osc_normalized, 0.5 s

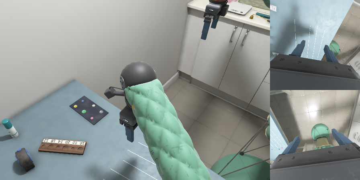R 542 36 1154, 0 0 -100, 0 -100 0, 110. L 556 554 1031, 0 -1 -100, 0 -100 1, 65. Camera 353 871 1560, 41 -60 -69, -82 -57 1

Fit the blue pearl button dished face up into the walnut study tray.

[0.005, 0.006, -0.004, 0.000, 0.000, 0.000, -1.00, 0.688, -0.175, -0.156, 0.018, 0.000, -0.002, 0.14]
